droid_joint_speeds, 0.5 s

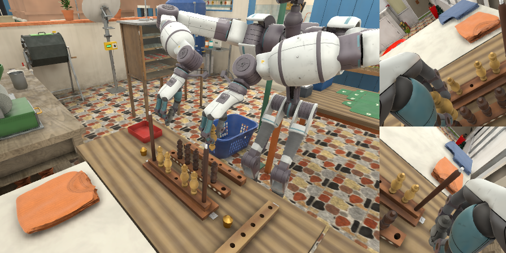R joints 141 58 -123 126 53 -70 78, 666 -257 198, -1 -14 -99, 100 -7 0, 20, tips 21 38 153, 34 83 154, 9 74 154. L joints 134 34 -113 119 55 -65 92, 689 2 207, 1 -4 -100, -100 10 -2, 22, tips 21 -37 153, 34 -80 154, 8 -78 154. Torso joints 436. Base. Camera 1247 396 623, -65 -59 -49, -67 74 0

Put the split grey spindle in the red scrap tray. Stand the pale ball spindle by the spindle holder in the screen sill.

[-0.10, 0.21, 0.01, 0.03, -0.36, -0.43, -0.54, 0.95, -0.001, -0.012, 0.004, 0.000, 0.007, 0.002, 0.000, 0.005, 0.001, -0.08, -0.30, 0.06, -0.42, 0.09, 0.08, -0.10, 0.94, -0.001, 0.007, 0.002, 0.000, -0.003, 0.001, 0.002, -0.006, 0.004, 0.001, 0.000, 0.000, 0.000]
